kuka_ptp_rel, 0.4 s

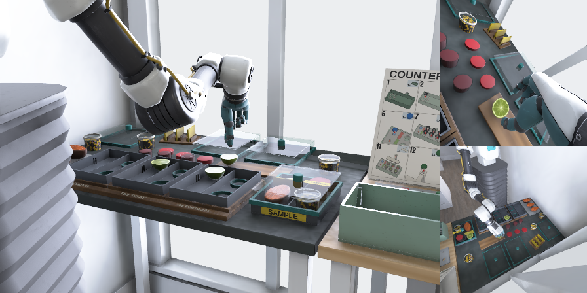R joints 24 25 77 33 -66 -17, 559 -391 85, 0 0 -100, 99 17 0, 38, tips 15 10 124, 15 83 125, 6 43 74, -10 41 66, -21 39 59. Torso joints 392. Base. Camera -706 -540 439, 95 13 -28, 13 -99 -2

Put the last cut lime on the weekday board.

PTP_REL {A1 -0.09, A2 -1.48, A3 -5.27, A4 -0.12, A5 4.74, A6 -2.85}
GRIP(38.6)
